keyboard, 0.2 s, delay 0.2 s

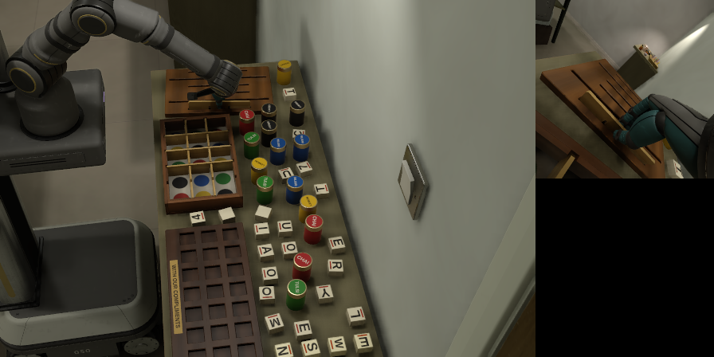R -92 1107 1257, -1 100 7, -9 -7 99, 1, tips 13 32 104, 17 45 106, 4 46 105. Base. Camera 1139, 2 74 67, 100 -3 0

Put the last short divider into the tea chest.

> a3 r25 s19 x1
